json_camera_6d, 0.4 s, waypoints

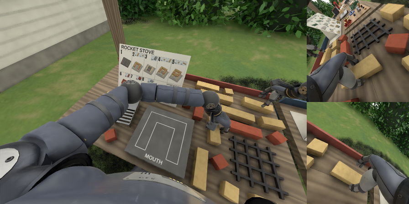R 640 -10 595, 0 60 80, 48 -70 53, 65, tips 15 7 125, 24 87 126, 6 87 125, -10 40 66, -21 39 60. L 316 142 537, 0 60 80, -96 -22 16, 42, tips 15 -19 124, 24 -75 125, 6 -75 125, -10 -40 63, -21 -39 57. Base. Camera 1341, 0 -60 -80
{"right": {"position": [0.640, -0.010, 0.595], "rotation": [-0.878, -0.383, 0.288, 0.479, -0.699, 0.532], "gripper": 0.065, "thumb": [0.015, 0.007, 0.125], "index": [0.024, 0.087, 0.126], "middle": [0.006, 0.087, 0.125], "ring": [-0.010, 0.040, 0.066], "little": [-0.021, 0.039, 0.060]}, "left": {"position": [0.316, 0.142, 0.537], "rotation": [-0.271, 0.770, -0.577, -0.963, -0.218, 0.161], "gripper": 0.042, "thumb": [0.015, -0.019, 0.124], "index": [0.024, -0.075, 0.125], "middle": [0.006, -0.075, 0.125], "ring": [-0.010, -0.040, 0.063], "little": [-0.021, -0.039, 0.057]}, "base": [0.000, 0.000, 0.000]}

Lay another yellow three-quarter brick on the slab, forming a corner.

{"right": {"position": [0.640, -0.010, 0.595], "rotation": [-0.878, -0.383, 0.288, 0.479, -0.699, 0.532], "gripper": 0.065, "thumb": [0.015, 0.007, 0.125], "index": [0.024, 0.088, 0.126], "middle": [0.006, 0.087, 0.125], "ring": [-0.010, 0.040, 0.067], "little": [-0.021, 0.039, 0.060]}, "left": {"position": [0.315, 0.140, 0.534], "rotation": [-0.270, 0.771, -0.577, -0.963, -0.217, 0.160], "gripper": 0.027, "thumb": [0.019, -0.061, 0.108], "index": [0.021, -0.050, 0.118], "middle": [0.006, -0.051, 0.117], "ring": [-0.010, -0.040, 0.058], "little": [-0.021, -0.039, 0.053]}, "base": [0.000, 0.000, 0.001]}
